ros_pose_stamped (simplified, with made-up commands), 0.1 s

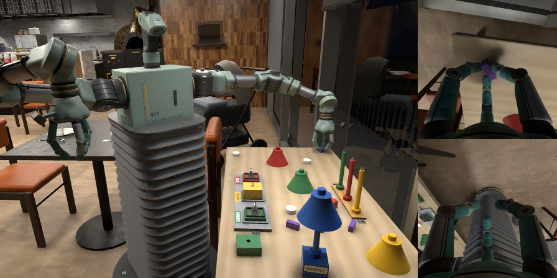R 354 -378 289, 0 0 -100, -99 -13 0, 33, tips 0 -25 147, 21 13 147, -21 12 147. L 310 756 22, 1 0 -100, 100 -5 1, 19, tips 0 16 149, 16 -10 148, -16 -10 148. Base. Camera 1144 -496 559, -79 53 -32, 57 82 -3
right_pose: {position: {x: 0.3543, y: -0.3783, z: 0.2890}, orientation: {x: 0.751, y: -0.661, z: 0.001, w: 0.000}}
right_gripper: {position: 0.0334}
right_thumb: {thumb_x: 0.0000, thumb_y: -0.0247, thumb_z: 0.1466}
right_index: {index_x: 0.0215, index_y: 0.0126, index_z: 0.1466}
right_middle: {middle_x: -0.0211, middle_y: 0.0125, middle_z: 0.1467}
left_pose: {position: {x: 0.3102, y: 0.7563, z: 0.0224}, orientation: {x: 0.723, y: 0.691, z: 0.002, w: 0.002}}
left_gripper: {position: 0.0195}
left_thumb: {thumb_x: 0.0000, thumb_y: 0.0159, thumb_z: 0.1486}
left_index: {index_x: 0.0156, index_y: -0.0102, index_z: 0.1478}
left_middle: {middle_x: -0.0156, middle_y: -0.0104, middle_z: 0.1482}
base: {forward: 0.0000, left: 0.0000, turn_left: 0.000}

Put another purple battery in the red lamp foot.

right_pose: {position: {x: 0.3543, y: -0.3781, z: 0.2890}, orientation: {x: 0.751, y: -0.661, z: 0.001, w: 0.000}}
right_gripper: {position: 0.0333}
right_thumb: {thumb_x: 0.0000, thumb_y: -0.0254, thumb_z: 0.1467}
right_index: {index_x: 0.0214, index_y: 0.0125, index_z: 0.1466}
right_middle: {middle_x: -0.0210, middle_y: 0.0124, middle_z: 0.1467}
left_pose: {position: {x: 0.3100, y: 0.7561, z: 0.0223}, orientation: {x: 0.723, y: 0.691, z: 0.002, w: 0.002}}
left_gripper: {position: 0.0037}
left_thumb: {thumb_x: 0.0000, thumb_y: 0.0060, thumb_z: 0.1436}
left_index: {index_x: 0.0131, index_y: -0.0042, index_z: 0.1462}
left_middle: {middle_x: -0.0116, middle_y: -0.0032, middle_z: 0.1451}
